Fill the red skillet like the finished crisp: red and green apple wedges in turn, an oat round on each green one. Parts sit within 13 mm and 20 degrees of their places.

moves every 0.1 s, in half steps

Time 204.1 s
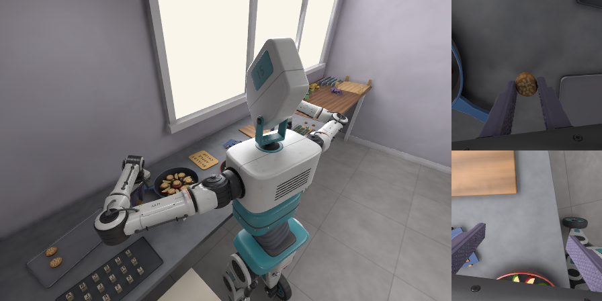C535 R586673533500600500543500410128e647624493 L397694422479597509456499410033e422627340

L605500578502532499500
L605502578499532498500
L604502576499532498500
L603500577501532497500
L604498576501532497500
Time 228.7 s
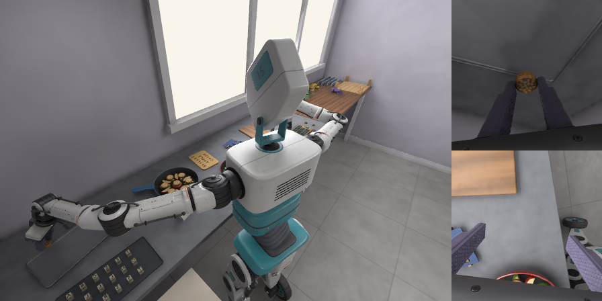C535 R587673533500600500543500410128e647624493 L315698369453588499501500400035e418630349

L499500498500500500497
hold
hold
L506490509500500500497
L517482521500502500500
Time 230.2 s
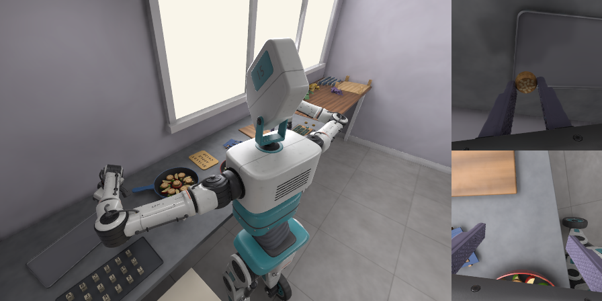C535 R587673533500600500543500410128e647624493 L360694417454588513472499404033e422628339

L602500586501528497500e490500519
L602500581501530497500e491498521
L603500579499532498500e490502523
L606502575499532498500e489508532
L610500574502534499500e490508534
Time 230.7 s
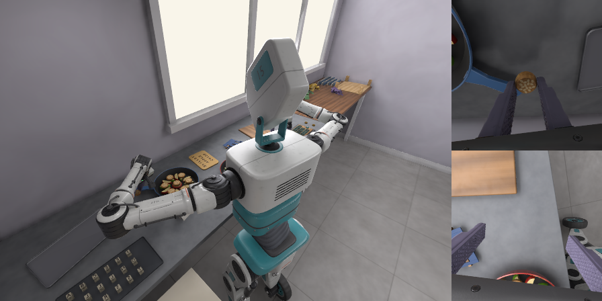C535 R587673533500600500543500410128e647624493 L389694439460588525445499417033e419629346

L611500571502534499500e490506543
L612500569499534498500
L613502566499534498500
L614502563500534500500
L616500561500534500500
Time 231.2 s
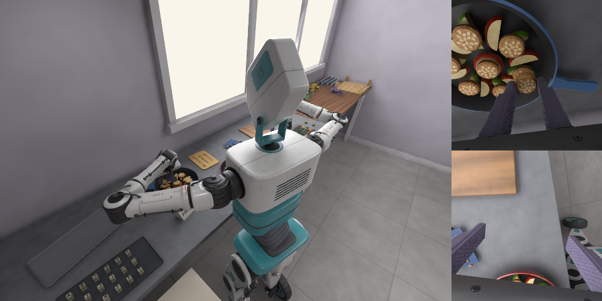C535 R587673533500600500543500410128e647624493 L421694458470588537421499439033e416632361

L618500558501534497500
L620500555501532497500e501508575
L620500550500532500500e506508584
L622500550500534500500e512510588
L624502544499534498500e516508586
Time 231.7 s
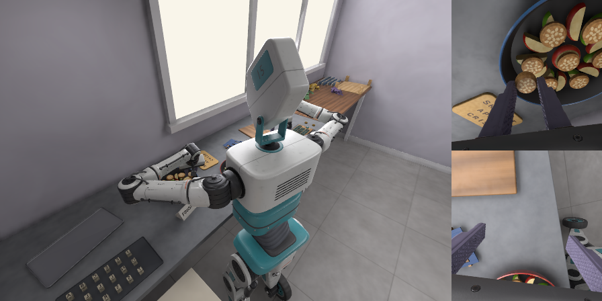C535 R587673533500600500543500410128e647624493 L454694473484588544406499467033e417635383

L625500542501532497500
L624498540502528499500
L625500536500526500500
L626500533500524500500
L628500532501522497500
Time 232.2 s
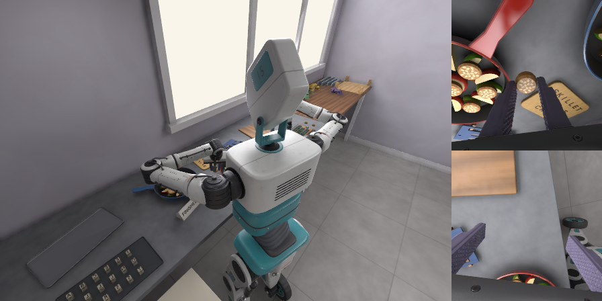C535 R587673533500600500543500410128e647624493 L489694484496588547400499492033e427637410

L628498528501520497500
L627500526500518500500
L628500523500516500500
L627502520502514499500
L623510515502512499500
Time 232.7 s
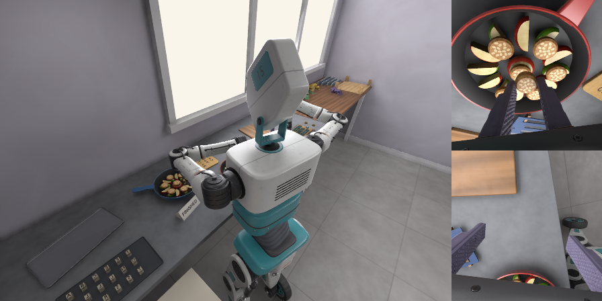C535 R587673533500600500543500410128e647624493 L525695491503588547400499508033e449639434

L613520512499510498500
L584534509501506497500
L552542507502504499500
L525540503
L506534500
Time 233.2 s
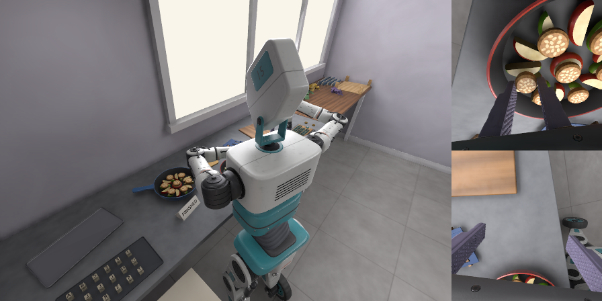C535 R587673533500600500543500410128e647624493 L542704493505588546401499512033e466643442

L500524500
L500516500499500498514
L500508500
hold
hold
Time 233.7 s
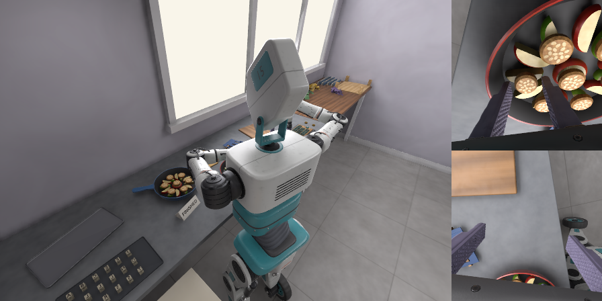C535 R587673533500600500543500410128e647624493 L542707493505588546401500512047e466645441

hold
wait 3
L500486500
L500468500
L500446500
L497424499500500500540
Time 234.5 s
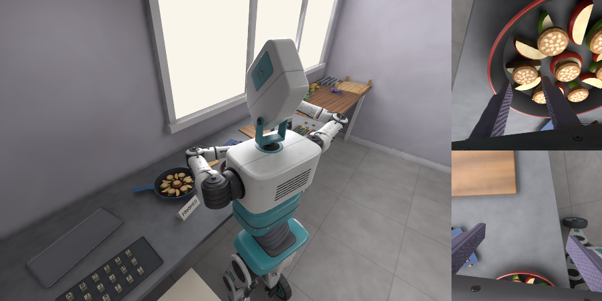C535 R587673533500600500543500410128e647624493 L542700493506588546401500512047e465642442

L488406496498498501540
L474398493494496502540
L455412490490494502540
L436434485486492502540
L412460480481490501529
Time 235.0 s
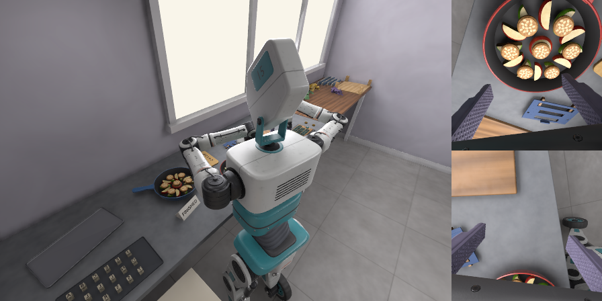C535 R587673533500600500543500410128e647624493 L532676491503591540400500508120e460629441

L395480476479488502500
L385494471477486501500
L379500469477484501500e431492453
L379504469477484501500e431484446
L379504469476486499500e436480444
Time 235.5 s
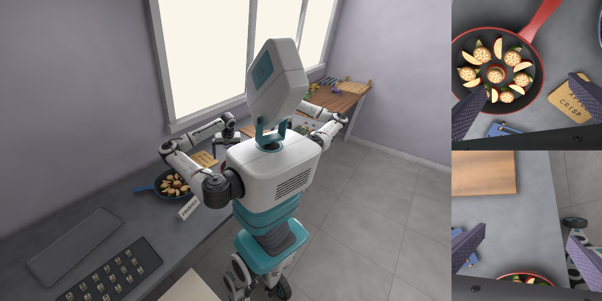C535 R587673533500600500543500410128e647624493 L500674482499598520400500495128e440627428

Re500504500 L381502468476486499500e442472442
L384500470478486500500e451480444
L398502472483490500500e460496449
L415502476487492499500e470498458
L440502486491494499500
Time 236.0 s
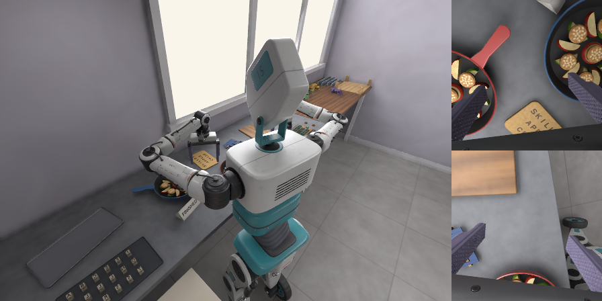C535 R586673533500600500543500410128e647624493 L471674474500600502401501484128e427623413

L464502491
L483500496
hold
hold
L500500500498500501500
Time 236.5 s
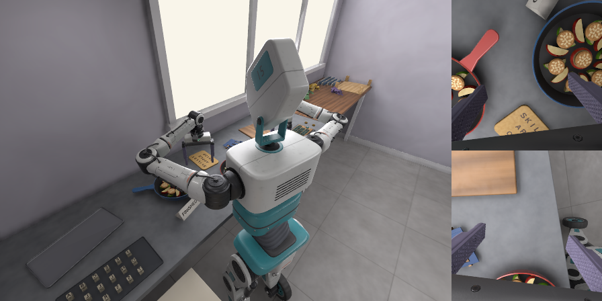C535 R587673533500600500543500410128e647624493 L466674473500600501401500483128e426623411

hold
hold
hold
hold
hold
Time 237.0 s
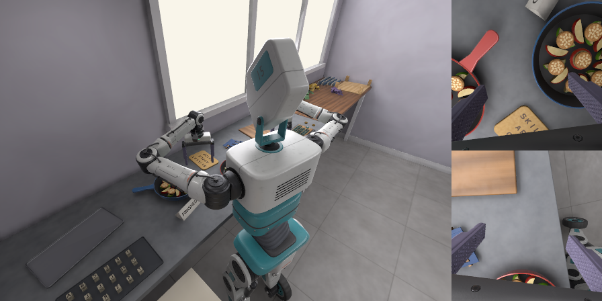C535 R587673533500600500543500410128e647624493 L466674473500600500401500483128e426623411

hold
hold
hold
hold
hold
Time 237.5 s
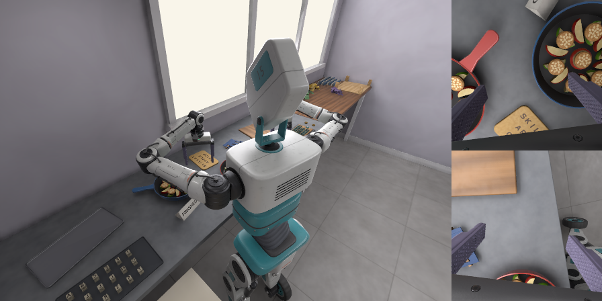C535 R587673533500600500543500410128e647624493 L466674473500600500401500483128e426623411

done
